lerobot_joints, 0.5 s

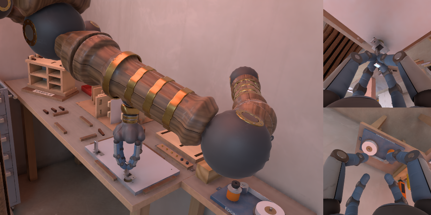R joints 82 78 -98 118 60 -80 -29, 621 -486 292, 28 -13 -95, 37 93 -1, 65, tips 0 -43 179, 43 0 179, 0 43 179, -43 0 179. L joints 20 73 -119 110 69 -60 -83, 431 -80 97, -12 -16 -98, 99 -1 -12, 5, tips 0 13 177, 14 -1 178, 0 -12 178, -15 0 178. Torso joints 553. Base. Camera -194 -890 822, 63 66 -41, 75 -66 10
{"right_j1.pos": 81.6, "right_j2.pos": 78.3, "right_j3.pos": -98.0, "right_j4.pos": 118.2, "right_j5.pos": 59.7, "right_j6.pos": -80.1, "right_j7.pos": -29.0, "right_grip.pos": 34, "right_thumb_x.pos": 0.0, "right_thumb_y.pos": -42.5, "right_thumb_z.pos": 179.0, "right_index_x.pos": 42.6, "right_index_y.pos": 0.0, "right_index_z.pos": 178.7, "right_middle_x.pos": 0.0, "right_middle_y.pos": 42.6, "right_middle_z.pos": 178.7, "right_ring_x.pos": -42.6, "right_ring_y.pos": 0.0, "right_ring_z.pos": 178.7, "left_j1.pos": 19.7, "left_j2.pos": 73.3, "left_j3.pos": -119.1, "left_j4.pos": 110.4, "left_j5.pos": 68.6, "left_j6.pos": -60.3, "left_j7.pos": -82.8, "left_grip.pos": 3, "left_thumb_x.pos": 0.0, "left_thumb_y.pos": 12.8, "left_thumb_z.pos": 177.4, "left_index_x.pos": 13.7, "left_index_y.pos": -0.5, "left_index_z.pos": 178.5, "left_middle_x.pos": -0.2, "left_middle_y.pos": -12.0, "left_middle_z.pos": 178.4, "left_ring_x.pos": -15.4, "left_ring_y.pos": 0.2, "left_ring_z.pos": 178.1, "t1.pos": 552.6, "forward.pos": 0.0, "left.pos": 0.0, "turn_left.pos": 0.0}

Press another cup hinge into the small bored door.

{"right_j1.pos": 81.6, "right_j2.pos": 78.3, "right_j3.pos": -98.0, "right_j4.pos": 118.2, "right_j5.pos": 59.7, "right_j6.pos": -80.1, "right_j7.pos": -29.0, "right_grip.pos": 34, "right_thumb_x.pos": 0.0, "right_thumb_y.pos": -42.3, "right_thumb_z.pos": 179.2, "right_index_x.pos": 42.9, "right_index_y.pos": 0.0, "right_index_z.pos": 178.8, "right_middle_x.pos": 0.0, "right_middle_y.pos": 42.9, "right_middle_z.pos": 178.8, "right_ring_x.pos": -42.9, "right_ring_y.pos": 0.0, "right_ring_z.pos": 178.8, "left_j1.pos": 19.2, "left_j2.pos": 72.6, "left_j3.pos": -119.7, "left_j4.pos": 109.2, "left_j5.pos": 68.3, "left_j6.pos": -60.0, "left_j7.pos": -83.5, "left_grip.pos": 0, "left_thumb_x.pos": 0.0, "left_thumb_y.pos": -25.3, "left_thumb_z.pos": 145.3, "left_index_x.pos": -40.3, "left_index_y.pos": 0.6, "left_index_z.pos": 120.5, "left_middle_x.pos": 0.5, "left_middle_y.pos": 41.8, "left_middle_z.pos": 119.5, "left_ring_x.pos": 38.6, "left_ring_y.pos": -1.6, "left_ring_z.pos": 123.1, "t1.pos": 552.6, "forward.pos": 0.0, "left.pos": -0.1, "turn_left.pos": 0.0}
